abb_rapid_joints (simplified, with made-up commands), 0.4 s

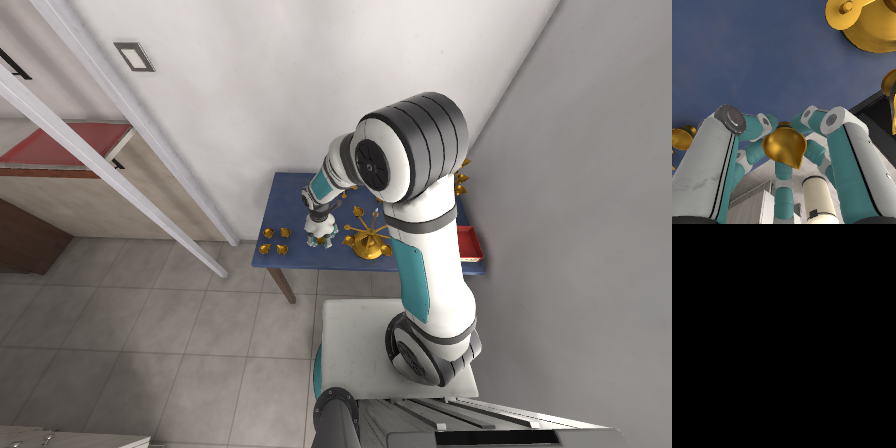R joints -32 26 122 -1 31 -141, 437 236 104, 1 0 -100, -99 10 -1, 34, tips 0 -23 146, 23 -7 146, 15 21 146, -15 20 147, -23 -8 146. Torso joints 692. Base. Camera 13 188 845, 55 -1 -84, -1 -100 0
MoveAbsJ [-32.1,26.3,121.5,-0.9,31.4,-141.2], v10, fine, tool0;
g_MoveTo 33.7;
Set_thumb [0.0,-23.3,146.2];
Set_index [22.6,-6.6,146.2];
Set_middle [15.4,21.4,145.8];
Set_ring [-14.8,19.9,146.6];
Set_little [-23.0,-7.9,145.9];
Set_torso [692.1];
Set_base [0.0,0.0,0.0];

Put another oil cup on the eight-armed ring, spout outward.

MoveAbsJ [-26.8,11.8,130.4,-1.6,37.1,-145.5], v300, fine, tool0;
g_MoveTo 19.1;
Set_thumb [0.0,-12.3,141.8];
Set_index [7.6,-2.6,139.0];
Set_middle [6.3,9.3,139.3];
Set_ring [-4.5,6.0,138.4];
Set_little [-9.4,-3.1,139.1];
Set_base [-0.1,-0.1,0.0];
